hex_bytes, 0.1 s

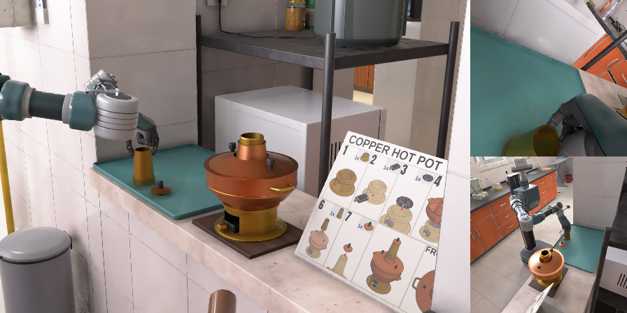R -263 525 1663, 0 100 0, 99 0 11, 28, tips 15 17 124, 16 75 125, 6 44 71, -10 40 63, -21 39 57. Base. Camera 629, 0 31 95, 100 0 0

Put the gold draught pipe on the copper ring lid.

7A783F775800800800DC2800800800800800800800800800800800800800800800800800800
